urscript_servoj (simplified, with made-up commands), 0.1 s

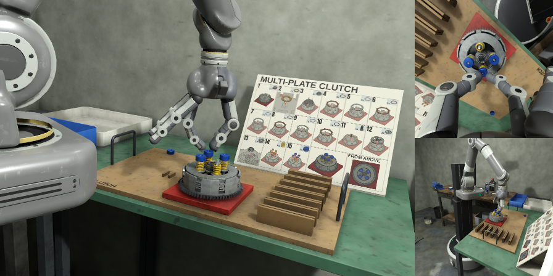R joints 6 18 17 120 -21 49 -145, 502 68 132, 0 0 -100, -85 53 0, 6, tips 0 -16 176, 30 124 157, 0 14 178, -30 124 157. Torso joints 781. Camera -69 -545 360, 66 71 -25, 74 -66 7
servoj([0.1117, 0.3181, 0.2981, 2.1017, -0.3667, 0.8615, -2.5334])
rq_move(244)
set_thumb([0.000, -0.016, 0.176])
set_index([0.030, 0.124, 0.157])
set_middle([0.000, 0.014, 0.178])
set_ring([-0.030, 0.124, 0.157])
set_torso([0.781])

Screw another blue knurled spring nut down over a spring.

servoj([0.1674, 0.3271, 0.3574, 2.1028, -0.3931, 0.8617, -2.8156])
rq_move(245)
set_index([0.030, 0.124, 0.158])
set_middle([0.000, 0.014, 0.179])
set_ring([-0.030, 0.125, 0.157])
